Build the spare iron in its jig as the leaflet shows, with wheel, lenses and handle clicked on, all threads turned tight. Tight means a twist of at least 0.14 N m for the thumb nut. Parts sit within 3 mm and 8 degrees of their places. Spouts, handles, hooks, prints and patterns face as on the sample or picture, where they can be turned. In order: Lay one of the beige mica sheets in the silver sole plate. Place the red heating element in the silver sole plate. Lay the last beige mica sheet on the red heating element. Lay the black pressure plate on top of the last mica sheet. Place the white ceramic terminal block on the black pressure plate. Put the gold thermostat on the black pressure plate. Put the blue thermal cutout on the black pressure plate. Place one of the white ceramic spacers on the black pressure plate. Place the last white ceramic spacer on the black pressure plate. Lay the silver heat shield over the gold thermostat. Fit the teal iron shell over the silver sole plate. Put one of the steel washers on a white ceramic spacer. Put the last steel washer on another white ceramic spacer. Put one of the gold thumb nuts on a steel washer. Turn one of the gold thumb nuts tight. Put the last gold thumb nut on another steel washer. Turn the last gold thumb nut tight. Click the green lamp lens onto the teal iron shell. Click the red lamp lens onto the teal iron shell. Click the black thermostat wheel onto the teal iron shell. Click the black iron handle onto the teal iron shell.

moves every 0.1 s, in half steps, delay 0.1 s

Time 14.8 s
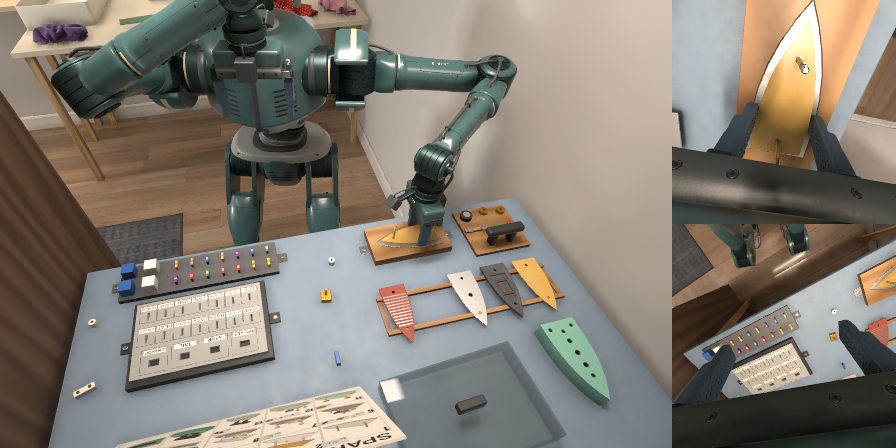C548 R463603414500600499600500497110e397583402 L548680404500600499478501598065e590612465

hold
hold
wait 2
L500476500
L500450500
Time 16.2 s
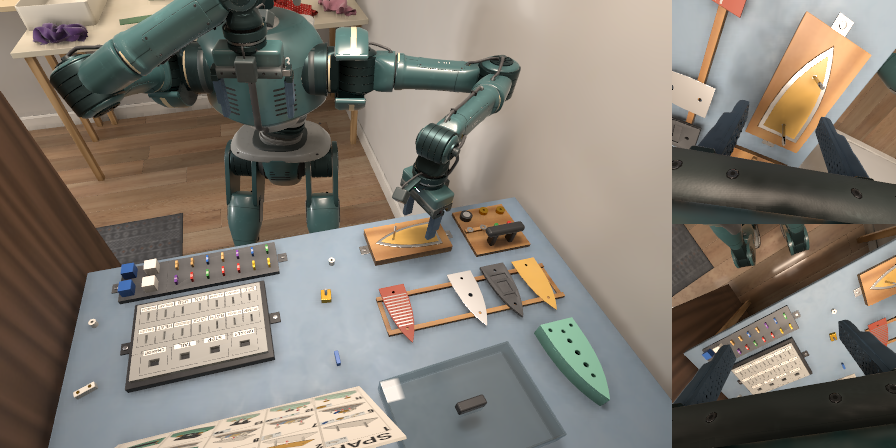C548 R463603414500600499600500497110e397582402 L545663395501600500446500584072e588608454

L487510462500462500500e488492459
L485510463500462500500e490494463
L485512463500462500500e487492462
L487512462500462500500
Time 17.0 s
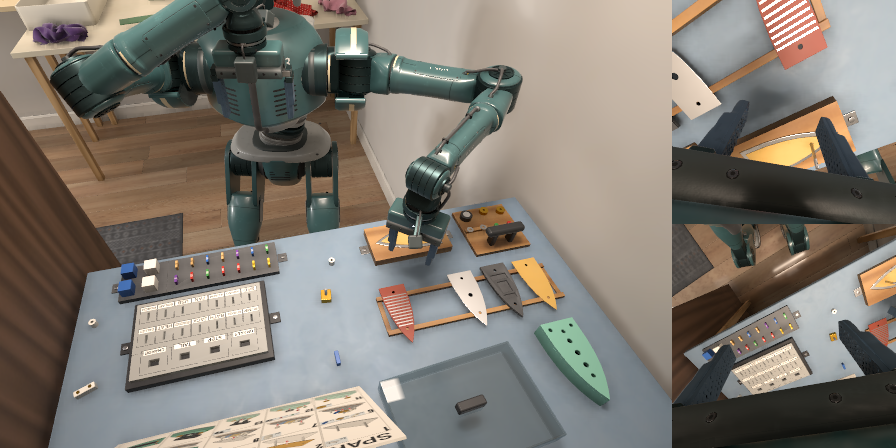C548 R463603414500600499600500497110e397582402 L539668377501600501408501540072e582605437

L487510462500462500500
L485512463500462500500
L485512463500464500500
L487512462500464500500
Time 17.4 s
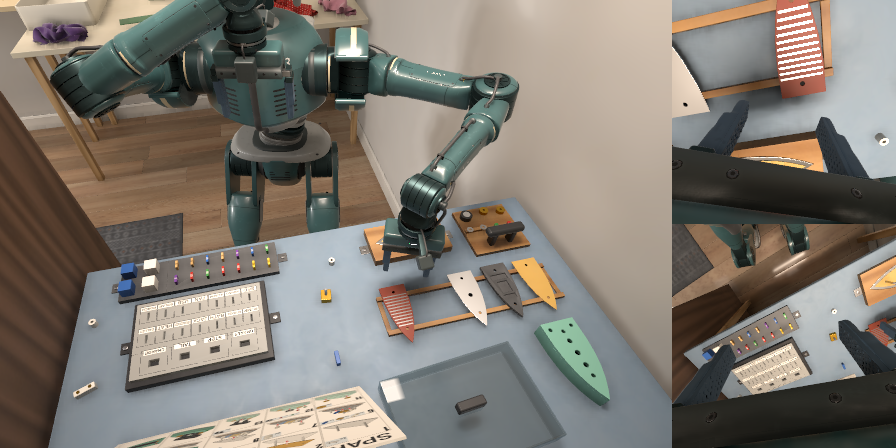C548 R463603414500600499600500497110e397582402 L536671369501600501401501511072e577606429

L487512462500462500500e476496467
L488510464500464500500
L489508470500472500500
L491506480500480500500
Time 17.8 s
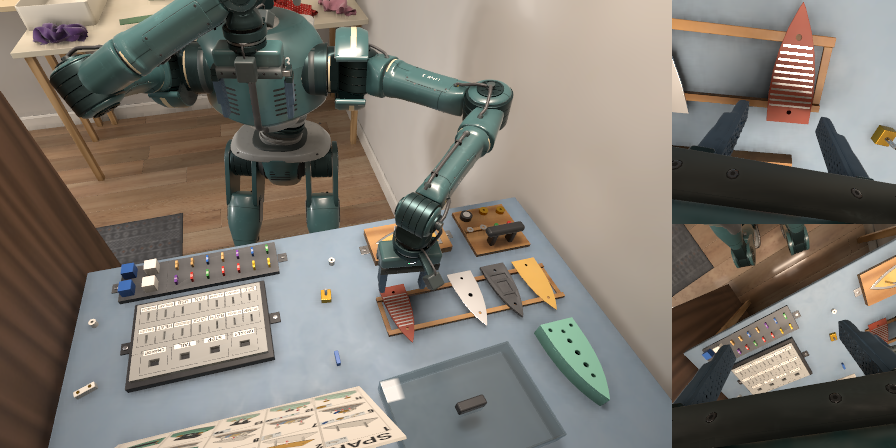C548 R463603414500600499600500497110e397582402 L533674360501600501402501482072e572606422

L495502489
hold
L500500500500500500500
hold
L502502499
L504514498498500501500
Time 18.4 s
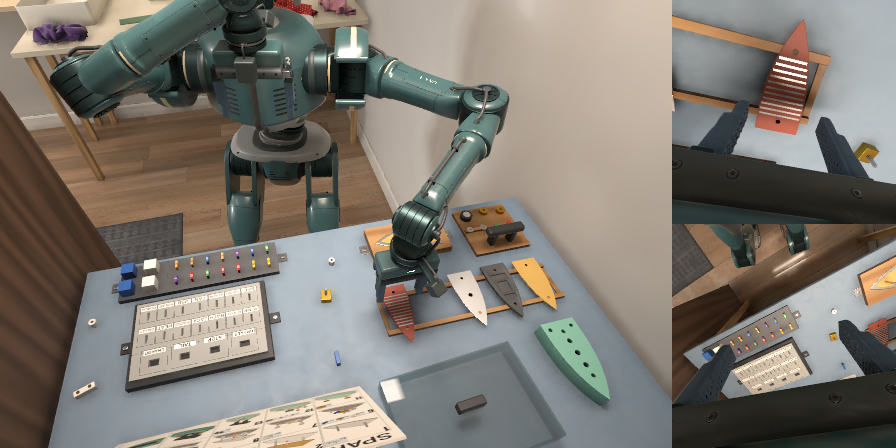C548 R463603414500600499600500497110e397582402 L532674359501600501403501477072e571606421

L504526498
L504534498
L502536499
L500528500
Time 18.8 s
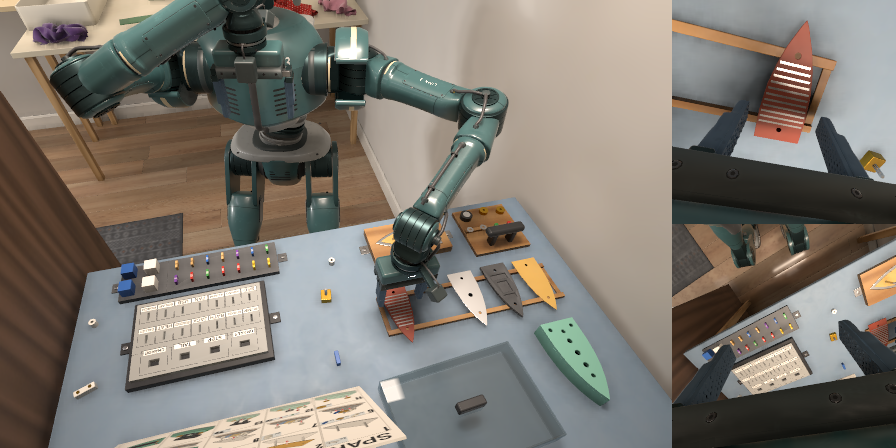C548 R463603414500600499600500497110e397582402 L533680358500600500403500477072e571609420

L500518500
L500510500
hold
hold
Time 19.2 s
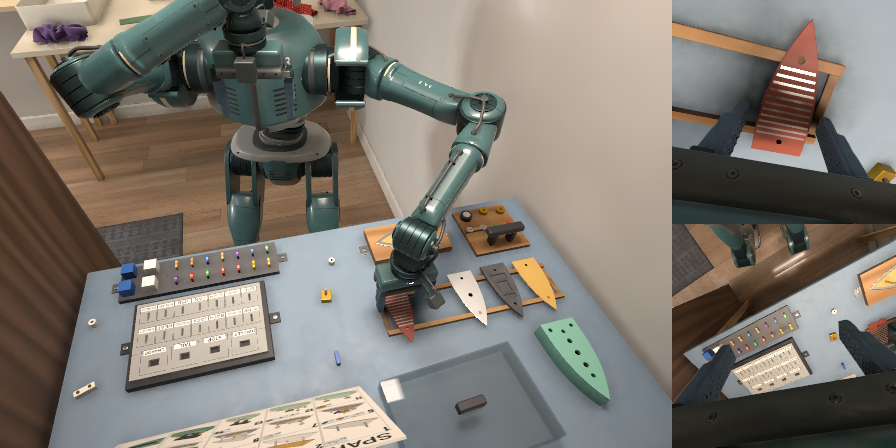C548 R463603414500600499600500497110e397582402 L533684358500600500403500477072e571610420

L500498500500500500492
hold
hold
L500500500500500500492
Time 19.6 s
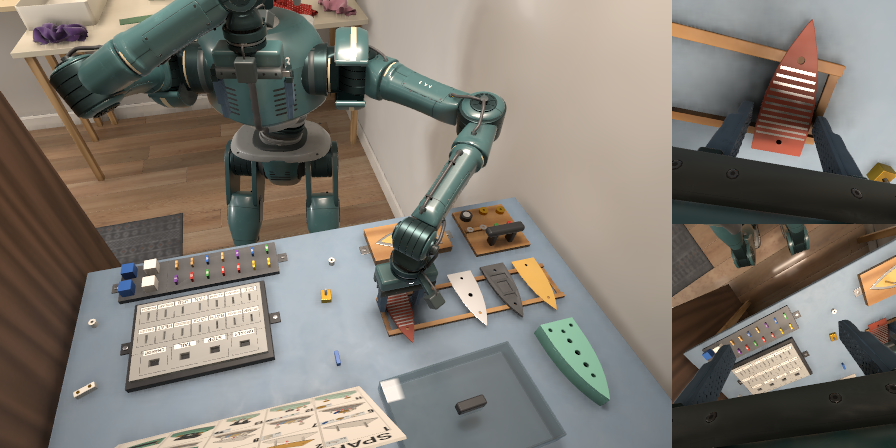C548 R463603414500600499600500497110e397582402 L533683358500600500403500477060e571610420

hold
L500500500500500500492
hold
hold
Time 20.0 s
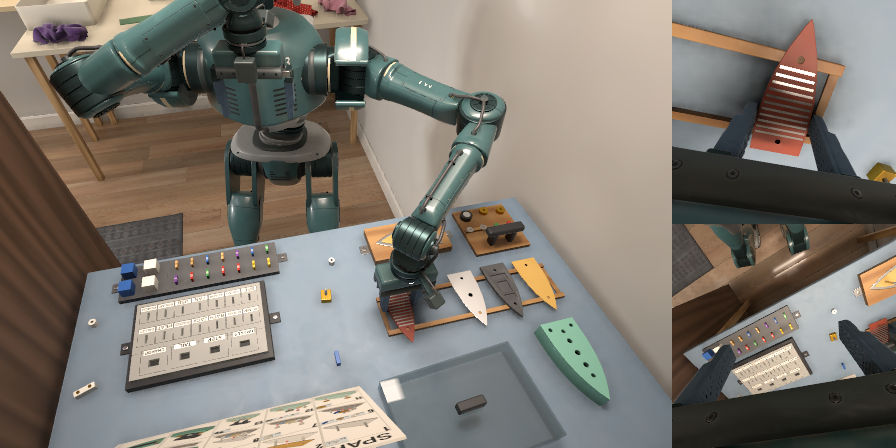C548 R463603414500600499600500497110e397582402 L533683358500600500403500477055e571610420

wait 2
L500484500500506500500
L500468500498512501500
L502458504498522501500
L504454509500532500500e507476510
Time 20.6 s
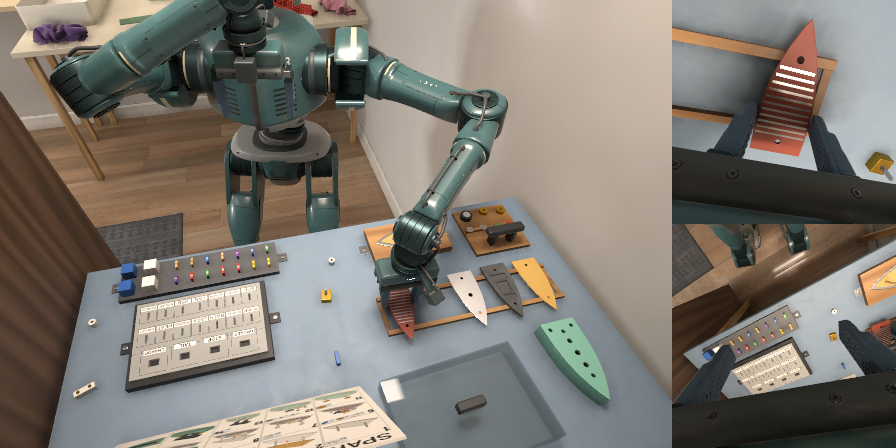C548 R463603414500600499600500497110e397582402 L533676359500600499400500490055e572608422

L506454517502538499500
L506458524499538498500
L511464530500538500500
L514470535500538500500
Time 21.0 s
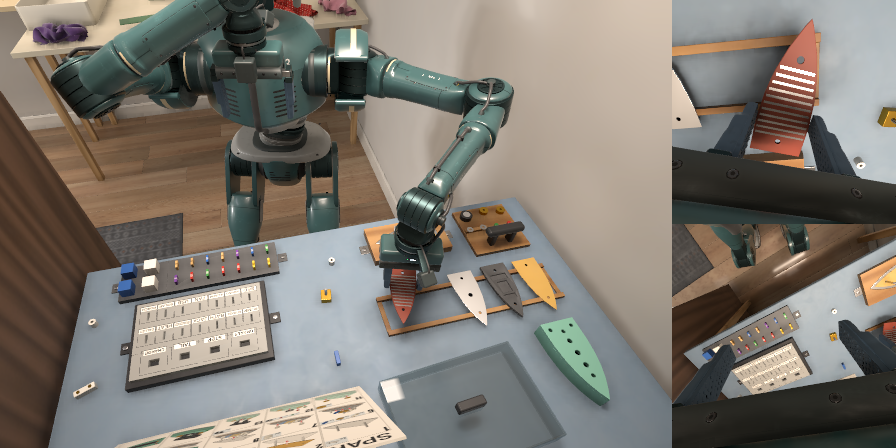C548 R463603414500600499600500497110e397582402 L535668364500600500401500516055e575604426

L514476540500536500500
L515482544500536500500
L516486545500536500500
L516490545500536500500
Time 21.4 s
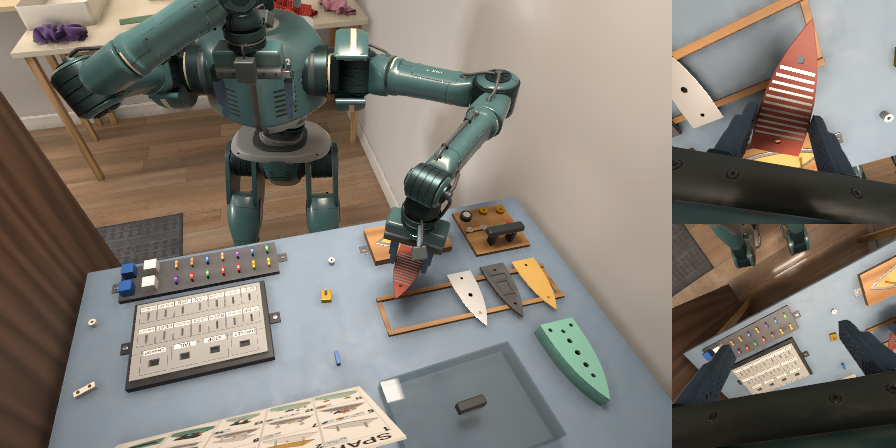C548 R463603414500600499600500497110e397583402 L538664374500600499411500546055e581604435

L516494545502538499500
L514498546502538499500
L514500546500536500500
L517500547500536500500
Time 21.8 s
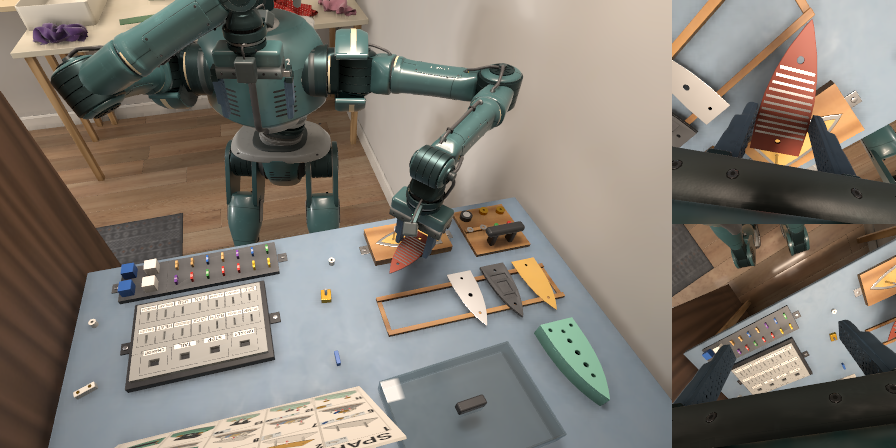C548 R463603414500600499600500497110e397583402 L541663383500600500426500567055e585606445

L517500547500538500500
L516500545500538500500
L516500545499536498500
L515500548499536498500
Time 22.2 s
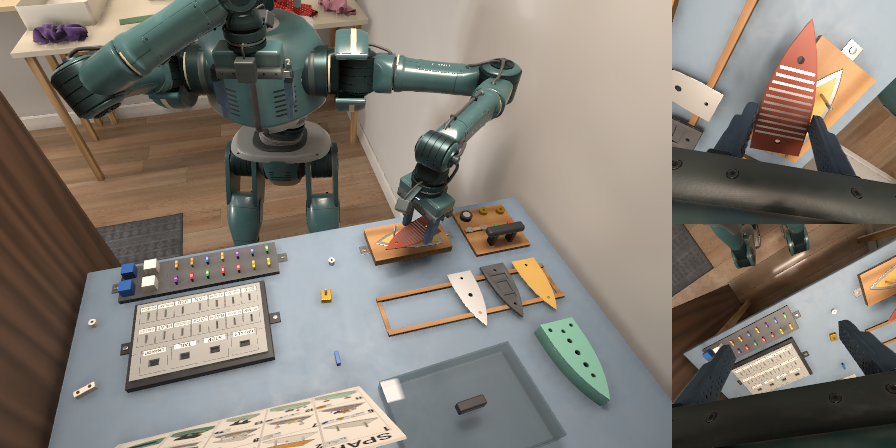C548 R463603414500600499600500497110e397583402 L545663395500600499451501587055e588609456

L514504546500536500500
L515508544502536499500
L512510532502528499500
L506512519500520500500
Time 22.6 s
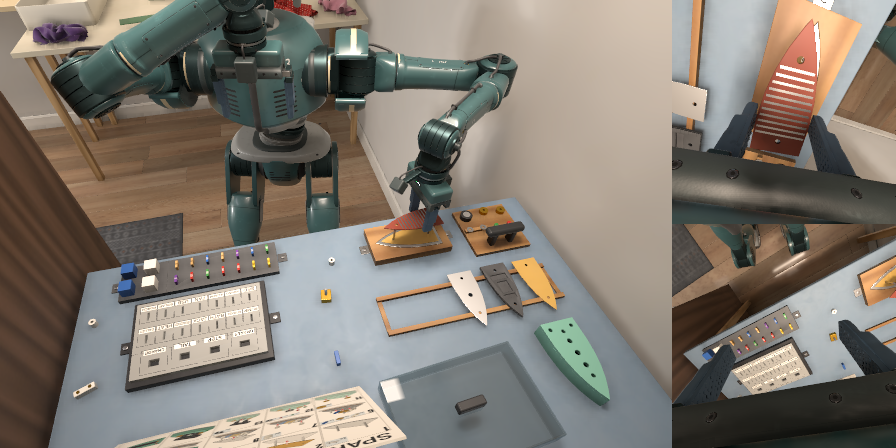C548 R463603414500600499600500497110e397583402 L548665403500600499474501596055e590611466

L502508510500510500500
hold
hold
hold
L501510497
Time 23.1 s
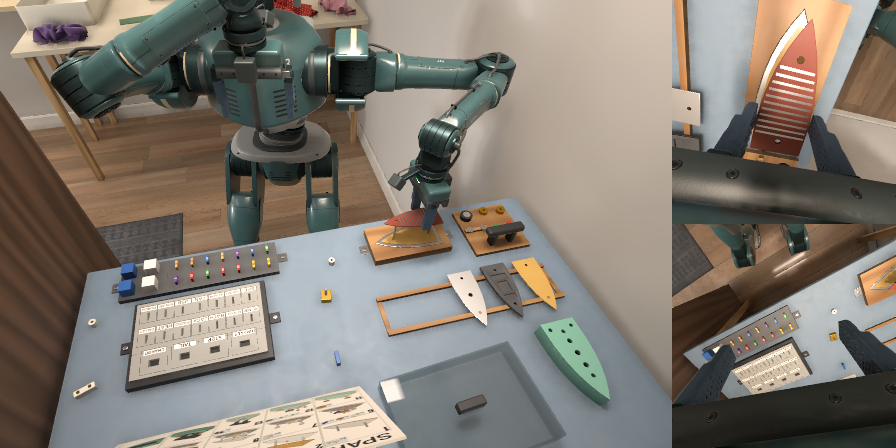C548 R463603414500600499600500497110e397583402 L548665404500600500476501597055e590611467

L500520496502500499500
L498520496
L499514498
hold
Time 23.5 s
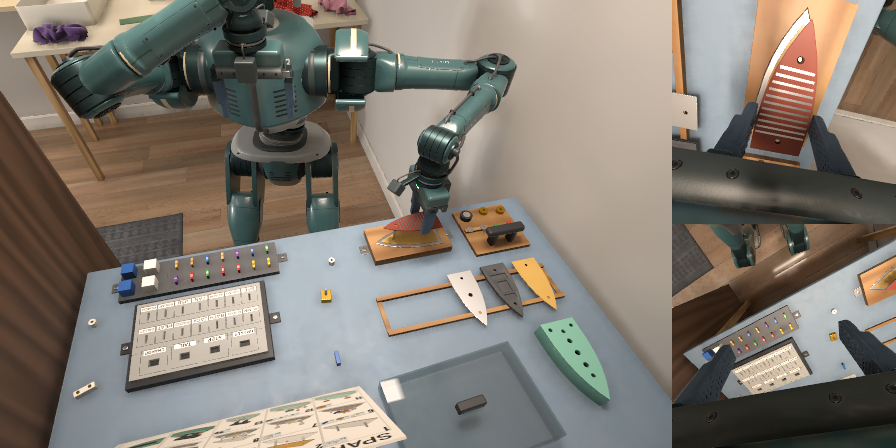C548 R463603414500600499600500497110e397583402 L548669404501600500476500597055e590611466

L500502500
hold
hold
L500516500
L500532500
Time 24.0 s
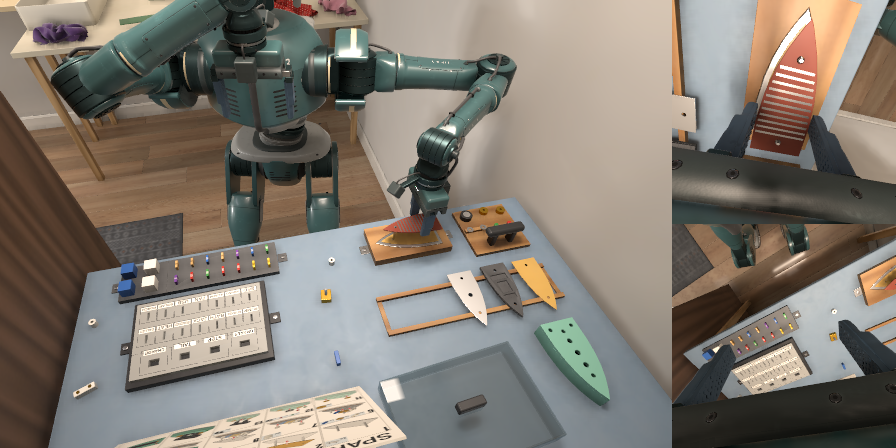C548 R463603414500600499600500497110e397583402 L548670404501600500476500597055e590611466

L500538500
L500538500
L500530500
L500518500500500500510
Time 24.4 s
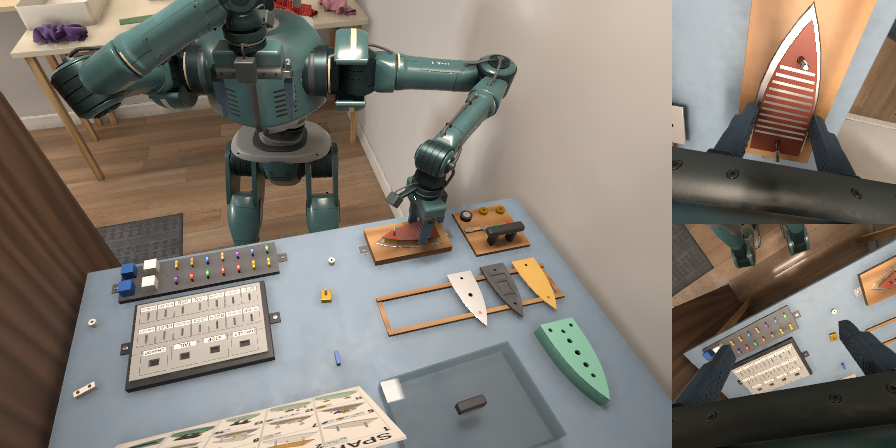C548 R463603414500600499600500497110e397583402 L548679404501600500476500597055e590612465

hold
L500502500
hold
hold
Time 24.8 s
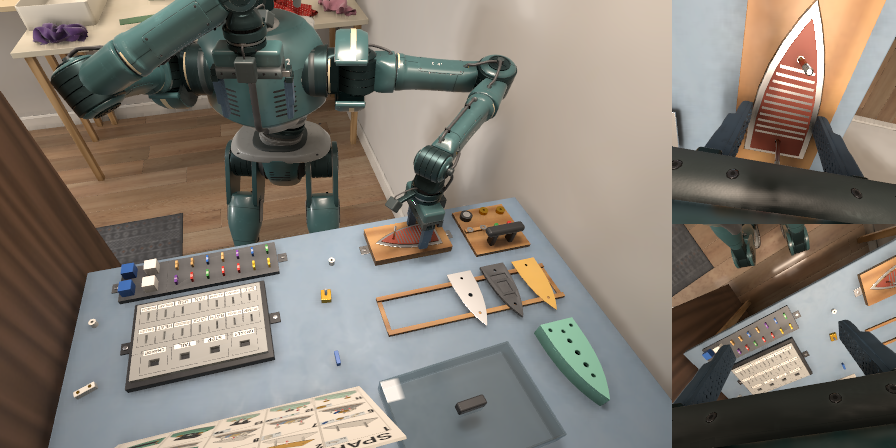C548 R463603414500600499600500497110e397583402 L548680404501600500476500597065e590612464

hold
L500476500
L500448500
L502428499500494500500
L508422499500488500500
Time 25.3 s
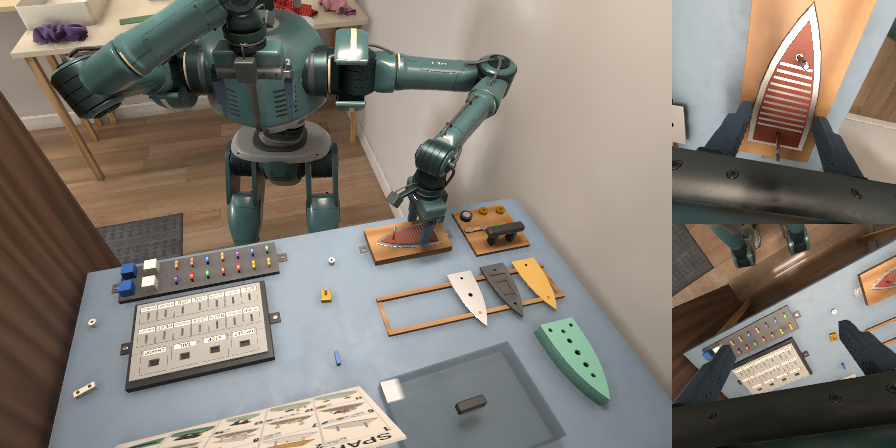C548 R463603414500600499600500497110e397583402 L548672404501600500476500597065e590611466

L526444490500478500500
L544474480500468500500
L551496477500464500500
L553504476500462500500
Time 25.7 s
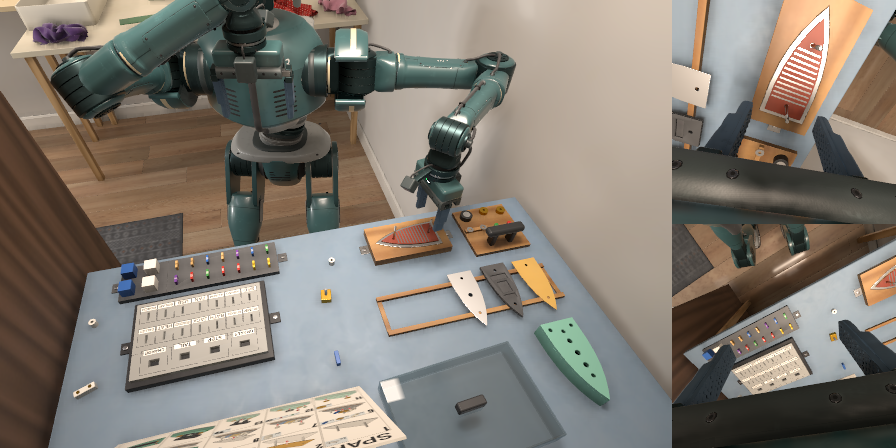C548 R463603414500600499600500497110e397583402 L555662401500600500457500590065e590611467

L553508476500462500500
L553512476500462500500
L553512476500462500500
L552512474500464500500
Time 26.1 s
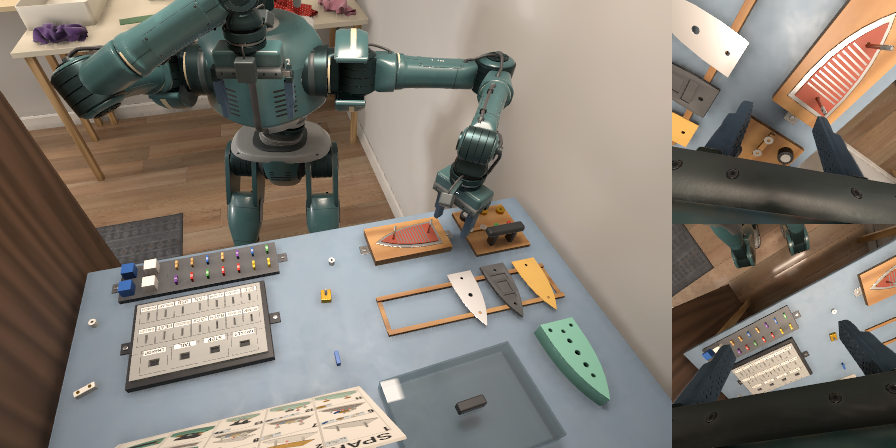C548 R463603414500600499600500497110e397583402 L568665395500600501430499572065e590611467

L552512474500464500500
L553512476499462498500
L553512476499462498500
L553512476500464500500
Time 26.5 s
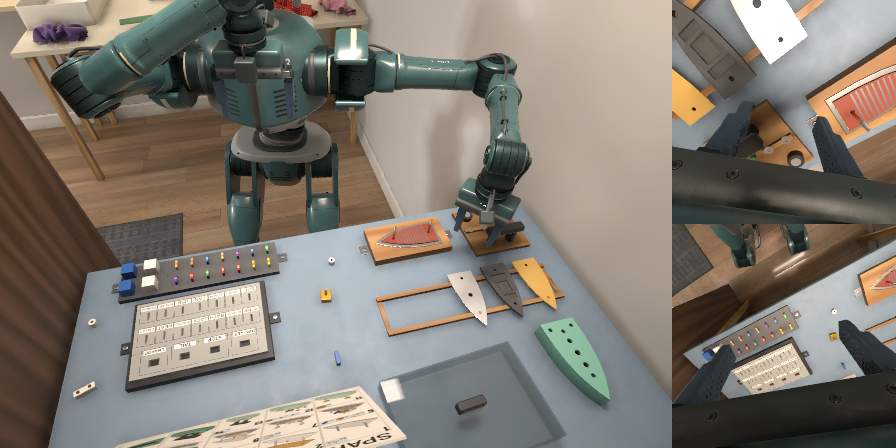C548 R463603414500600499600500497110e397583402 L580667390500600501413500549065e590611464

L553512476500464500500
L551512477500464500500e497492479
L551512477500464500500e496490476
Re500498500 L553512476500462500500e497492473
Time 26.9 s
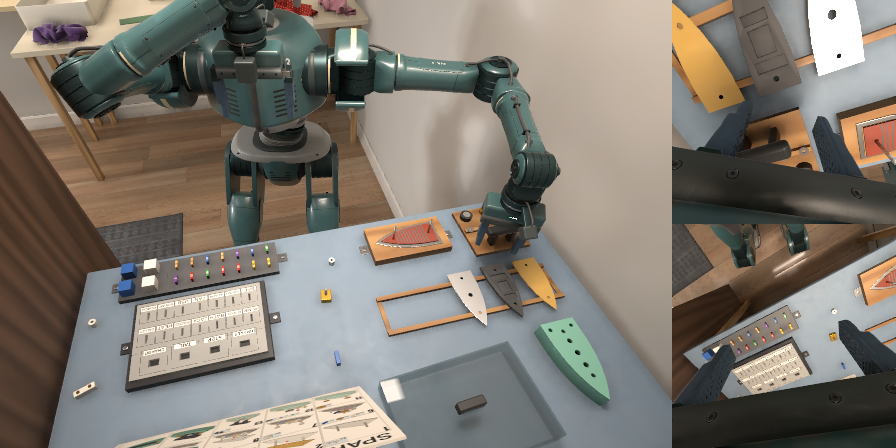C548 R463602414500600499600500497110e397582402 L590670385499600501403499526065e589609459

L552512474500462500500e493498470
L552510474499464498500e492498467
L553512476499464498500e490494467
L549510478500464500500
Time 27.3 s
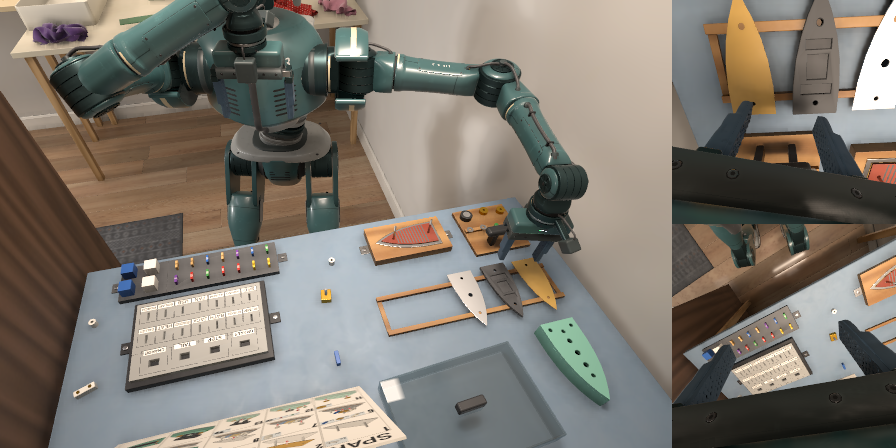C548 R463603414500600499600500497110e397582402 L602672380500600501400500497065e587609452

L540510482500472500500
L527508488500480500500
L515502493
hold
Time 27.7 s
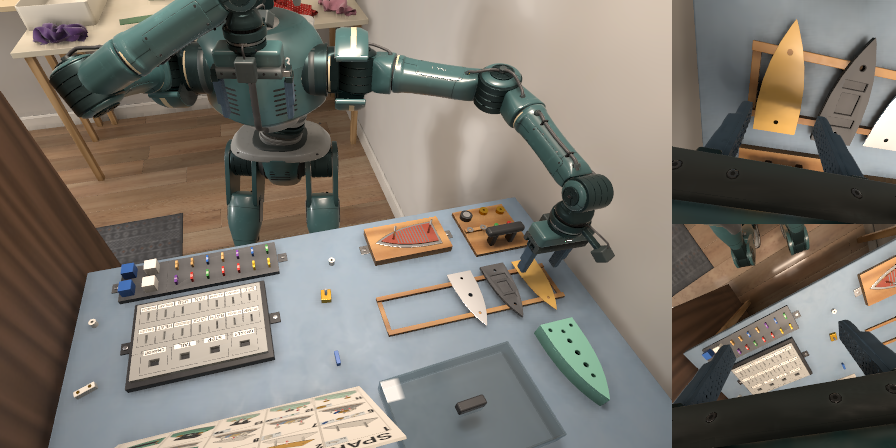C548 R463603414500600499600500497110e397582402 L610674377499600501402499478065e586608446

L500500500499500498500
hold
hold
L501514502
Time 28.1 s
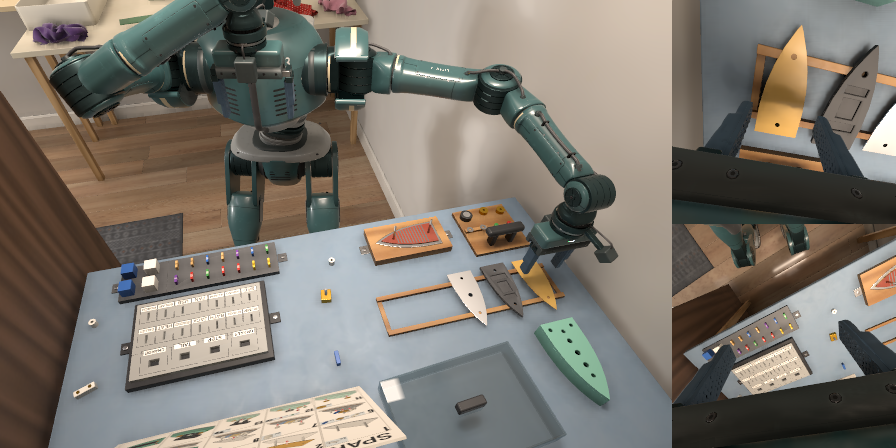C548 R463603414500600499600500497110e397582402 L610674376500600501403500478065e586608446

L502528504
L502536504
L502534504
L501528502
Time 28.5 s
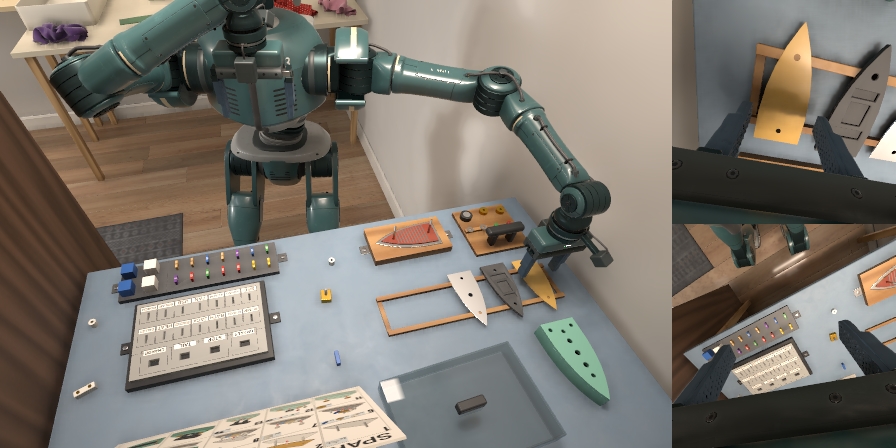C548 R463603414500600499600500497110e397582402 L611680377500600501403500478065e586610446

L500518500
L499508498
hold
L500500500
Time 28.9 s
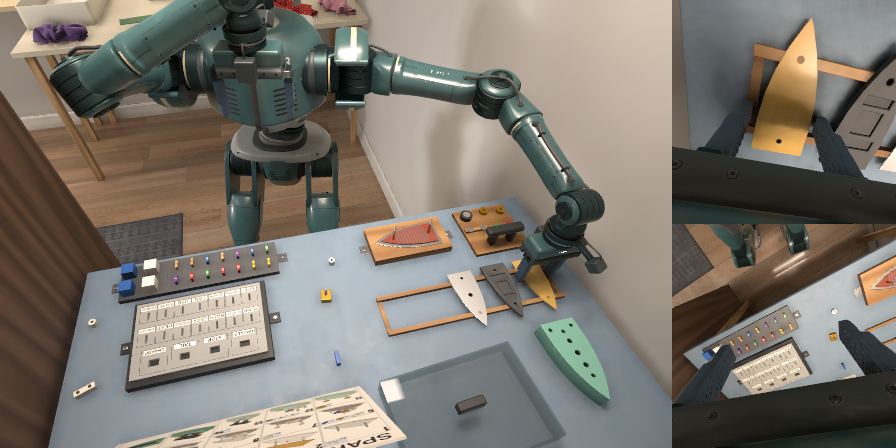C548 R463603414500600499600500497110e397582402 L611684377500600501402500478065e586611445

L500500500500500500494
hold
L500500500500500500494
L500500500500500500494
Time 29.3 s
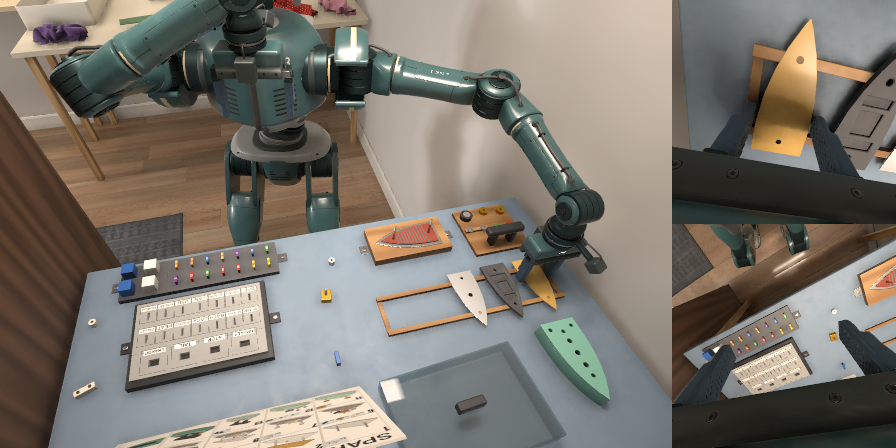C548 R463603414500600499600500497110e397582402 L611684377500600501403500478057e586611445

L500500500500500500494
hold
hold
L500500500500500500494
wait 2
L500482500499504498500
L496462502499512498500
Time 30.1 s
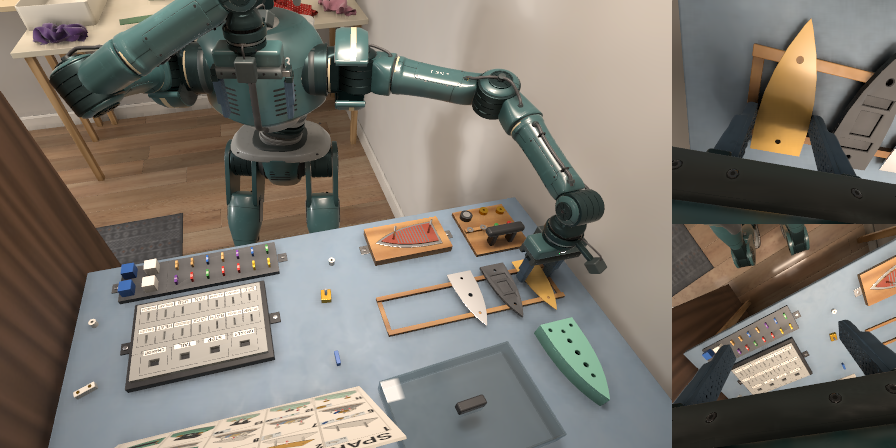C548 R463603414500600499600500497110e397582402 L611683377500600501402500478055e586610446

L489448505500524500500
L481444511500532500500
L469448514500536500500
L458458519500538500500
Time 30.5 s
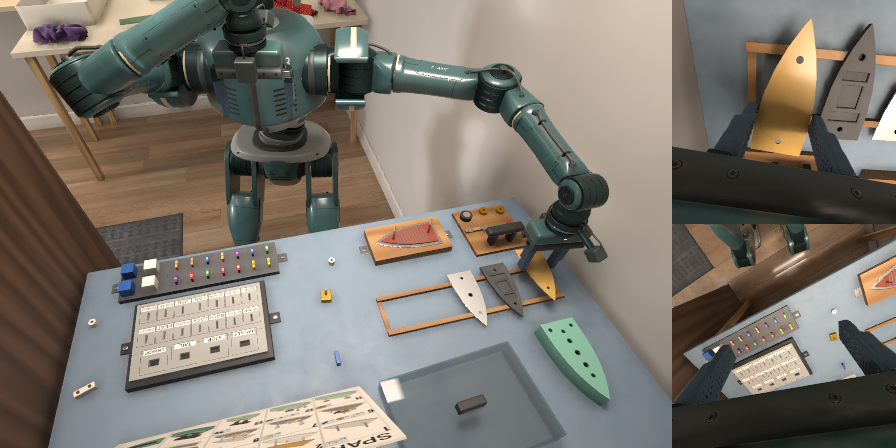C548 R463603414500600499600500497110e397582402 L607672379501600500400501498055e587609452

L451468522500538500500
L445476525502538499500
L443482525501538502500
L442486526501538502500
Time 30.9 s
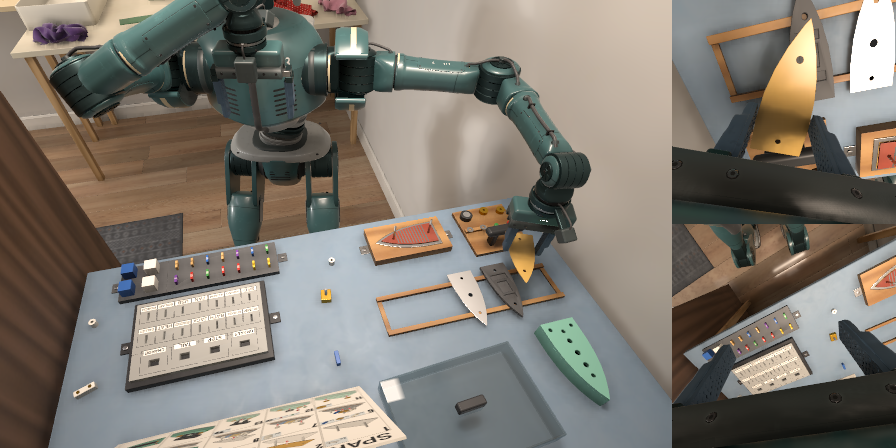C548 R463603414500600499600500497110e397582402 L596665383501600500404501527055e589609459

L442492526500536500500
L442496526500536500500
L442498526501538502500
L442498526500538500500
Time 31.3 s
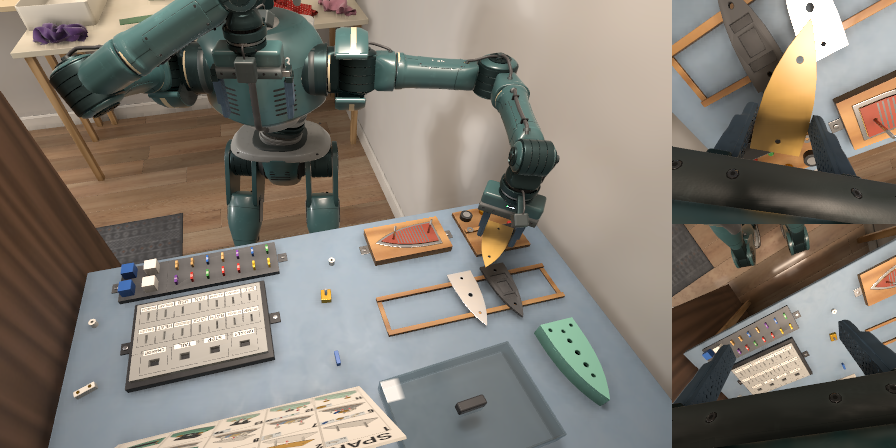C548 R463603414500600499600500497110e397582402 L581663390501600500418501557055e590610465

L440500527500536500500
L440500527502536499500
L441500524502538499500
L441500524501538502500
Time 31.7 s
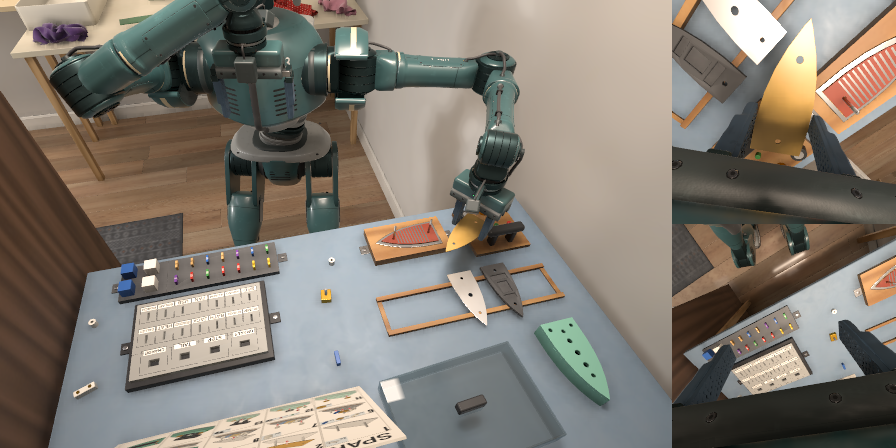C548 R463603414500600499600500497110e397582402 L568663396502600500437501578055e590610467

L442500526501538502500
L442502526500536500500
L442504526500536500500
L444506523501536502500
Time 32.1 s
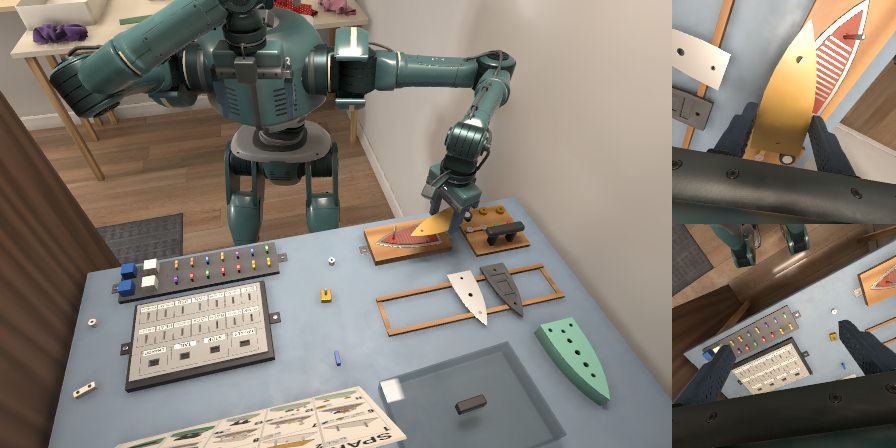C548 R463603414500600499600500497110e397582402 L555664401501600500462501592055e590610468

L457510517501528502500
L473512512500520500500
L487510506
hold
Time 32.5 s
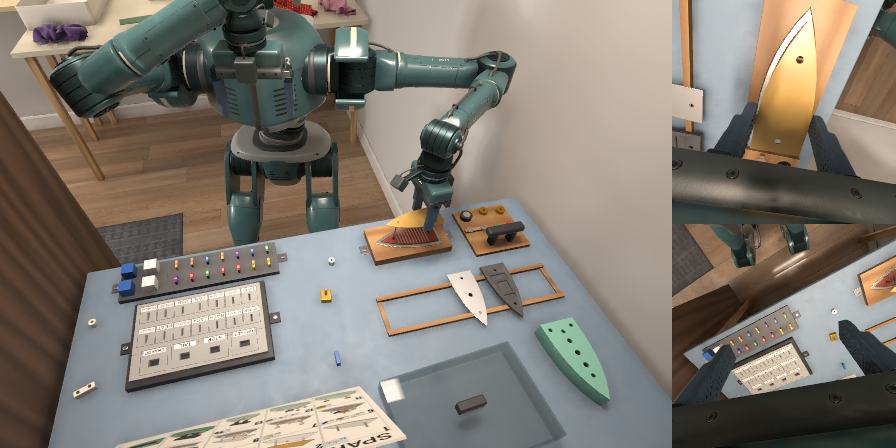C548 R463603414500600499600500497110e397582402 L548666404501600500477501597055e590610466

hold
L500498500500500500500
L500500500
L502508499
L502518499
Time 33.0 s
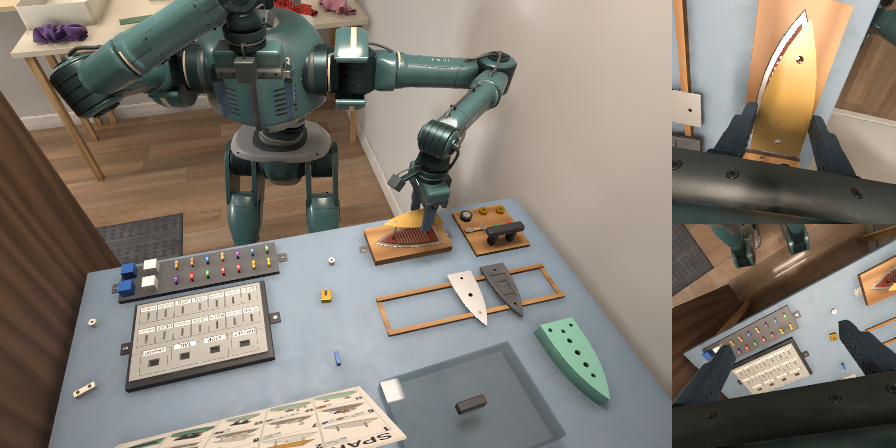C548 R463603414500600499600500497110e397582402 L548666404501600500477501597055e590610466

L500518500
L499514498
L499508498
L500502500
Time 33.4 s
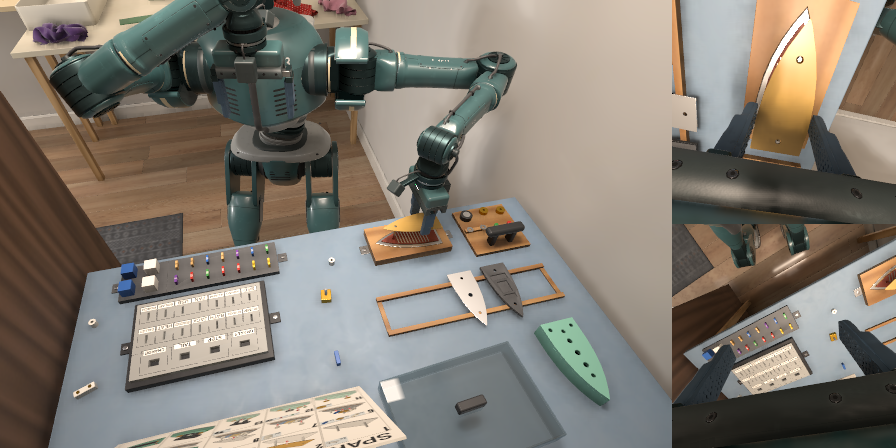C548 R463603414500600499600500497110e397582402 L548670404501600500477501597055e590610466

hold
hold
L500514500
L500530500
L500536500
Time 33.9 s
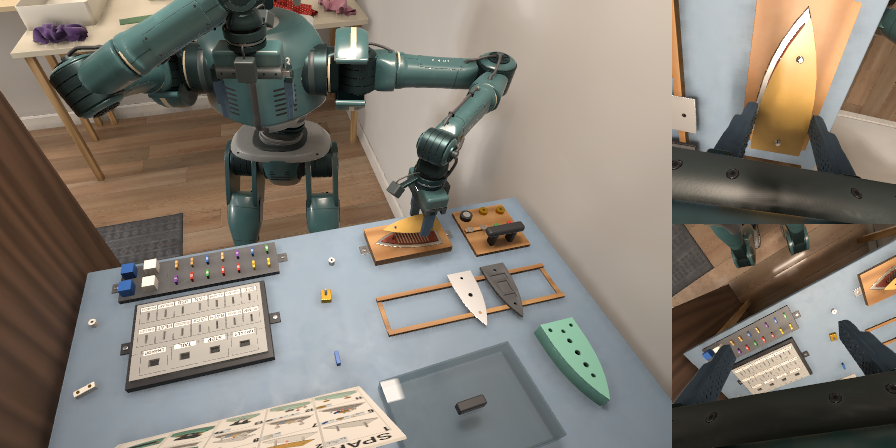C548 R463603414500600499600500497110e397582402 L548673404501600500477500597055e590611466

L500536500
L500528500
L500516500500500500510
L500508500
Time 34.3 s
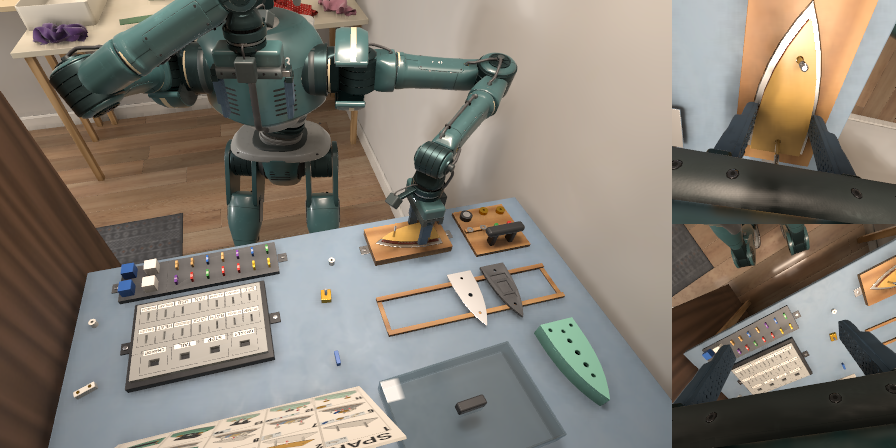C548 R463603414500600499600500497110e397582402 L548679404501600500477500597058e590611465

hold
hold
hold
hold
L500474500
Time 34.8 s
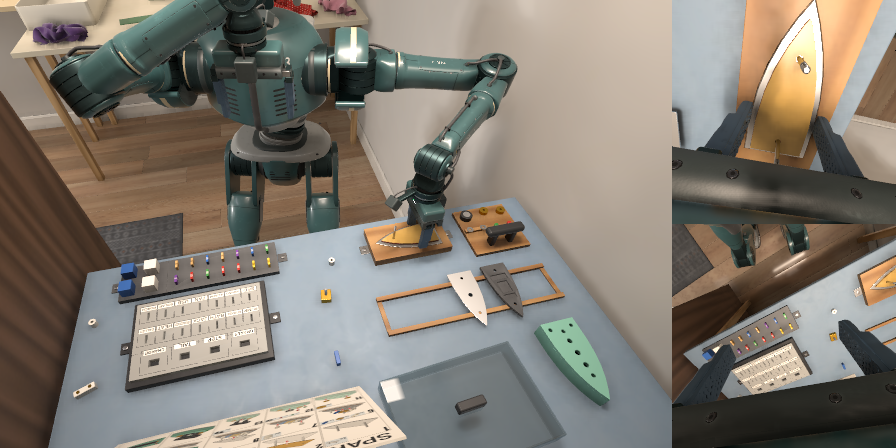C548 R463603414500600499600500497110e397582402 L548679404501600500477500597065e590611465

L500448500
L502432499500494500500
L505428498502486499500
L517450488502476499500
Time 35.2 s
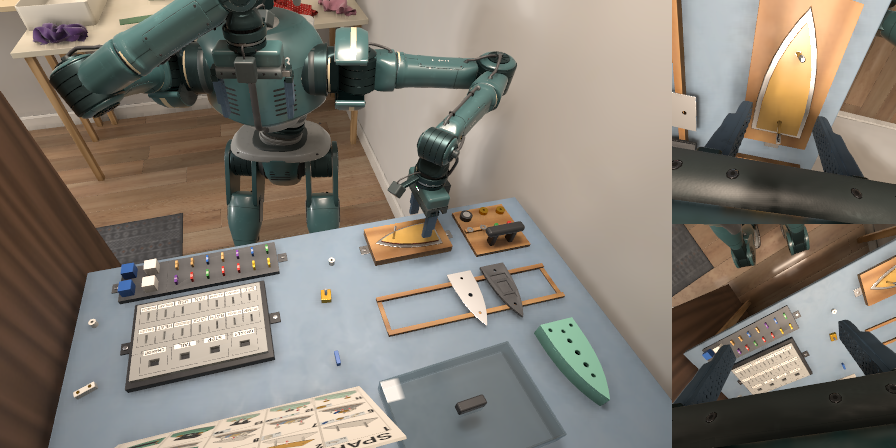C548 R463603414500600499600500497110e397582402 L549664403501600500470500595065e590610466

L530476478500468500500
L536494473501464502500
L537502470500462500500
L535508471500462500500
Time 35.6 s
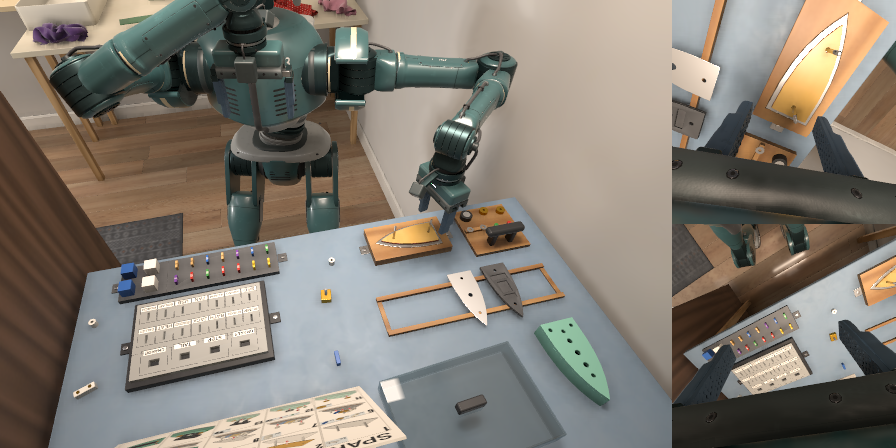C548 R463603414500600499600500497110e397582402 L556663398501600500448500585065e590610465

L536510473500464500500
L536510473500464500500
L536510473500462500500
L536510473500462500500
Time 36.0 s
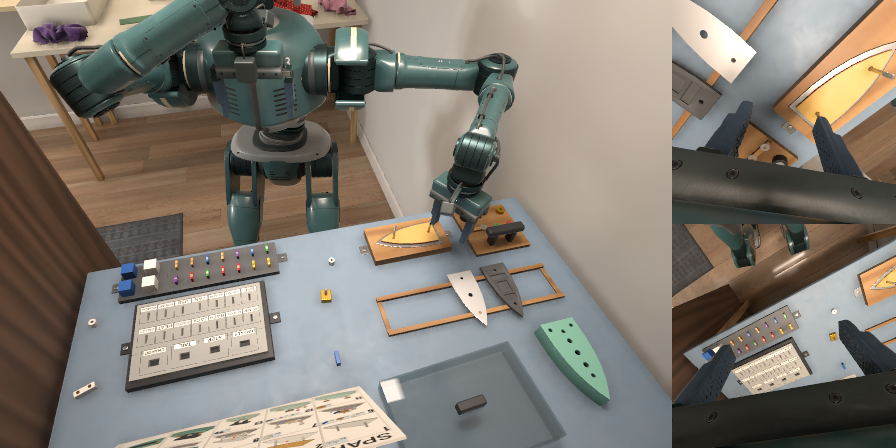C548 R463603414500600499600500497110e397582402 L564665392500600501426500567065e589610462

L536510473500464500500
L536510473500464500500
L536510473499462498500
L536510473499462498500
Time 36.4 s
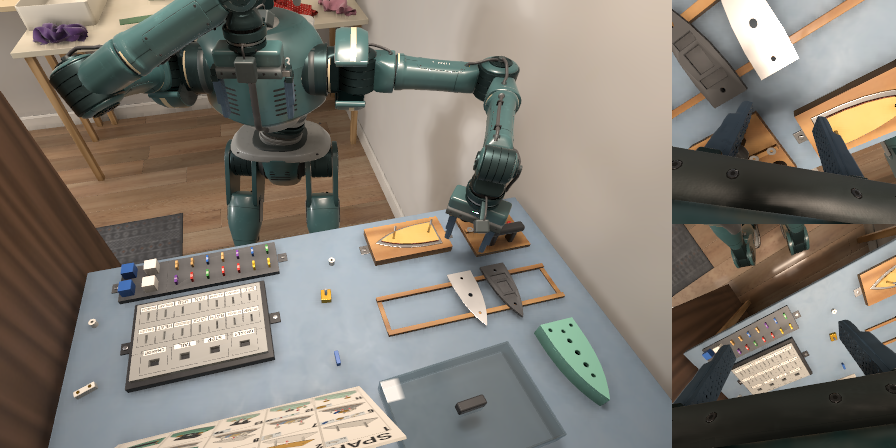C548 R463603414500600499600500497110e397582402 L573668385500600501408500539065e589610459

L535512471500464500500
L536512473500464500500
L536510473500462500500
Re500500500 L536510473500462500500e495494478
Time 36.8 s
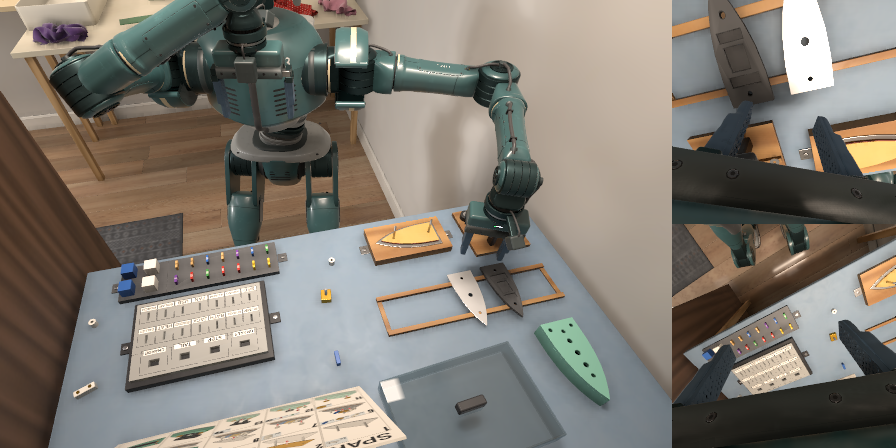C548 R463603414500600499600500497110e397582402 L581670379500600501401500511065e588610454

L534510474500464500500
L536508473499464498500
L534512474500466500500
L528508479500472500500
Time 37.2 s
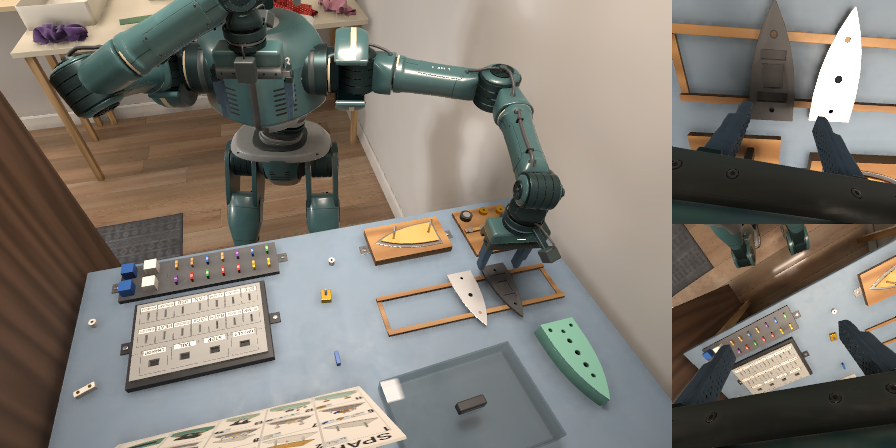C548 R463603414500600499600500497110e397582402 L588672374500600501401500487065e587610448

L519506485500480500500
L509502491499490498500
hold
L500500500
